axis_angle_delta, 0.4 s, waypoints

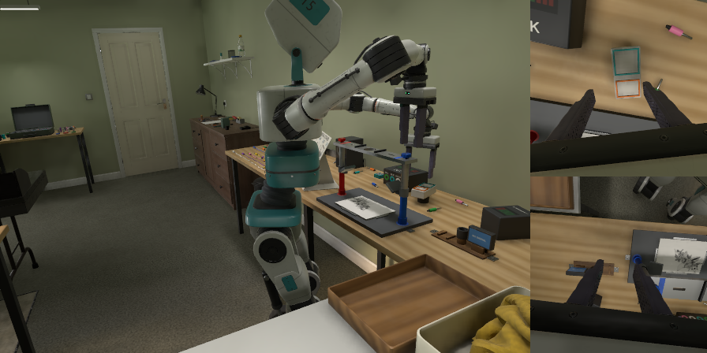R 420 -140 337, -1 -1 -100, -42 91 0, 52. L 576 220 116, -1 0 -100, 75 -66 -1, 84. Base. Camera 74 -1229 576, -11 95 -29, 99 9 -7

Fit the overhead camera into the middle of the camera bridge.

right position: 0.0 0.0 0.0; rotation: 0.68 0.73 -0.09 0.1
left position: 2.2 -0.4 -3.0; rotation: 0.00 -0.16 -0.99 4.0
base: 0.0 0.0 0.0
